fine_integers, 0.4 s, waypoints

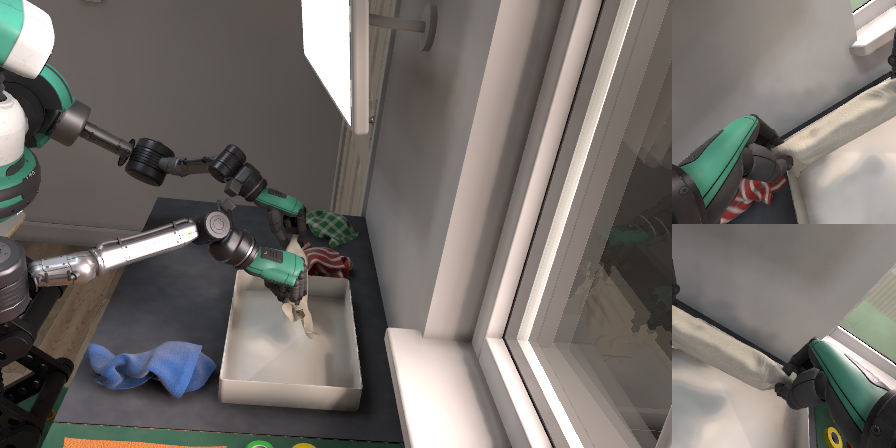R 675 -213 147, 28 14 -95, 96 0 28, 0, tips 14 39 123, 17 53 125, 6 45 63, -10 43 56, -22 42 51. L 674 -8 144, 26 -13 -96, -97 1 -26, 0, tips 16 -42 123, 16 -57 125, 6 -45 63, -10 -43 56, -22 -42 51. Base. Camera 622 -1222 808, 10 89 -44, 99 -5 13
67538,-21275,14738,20989,21473,4499,0,1400,3863,12338,1674,5302,12454,646,4489,6260,-992,4304,5570,-2176,4210,5066,67366,-767,14415,-21088,21638,-4238,0,1558,-4151,12339,1629,-5681,12501,643,-4479,6270,-998,-4290,5582,-2178,-4153,5114,0,0,0

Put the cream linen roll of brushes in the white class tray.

68889,-24629,13068,20851,21364,4660,0,1730,5703,11598,2004,3584,11636,640,4465,6279,-1004,4332,5554,-2138,4209,5064,68751,-4044,12764,-20915,21510,-4499,0,1752,-5946,11584,1989,-3729,11660,638,-4488,6272,-1014,-4319,5562,-2137,-4137,5148,0,-9,1
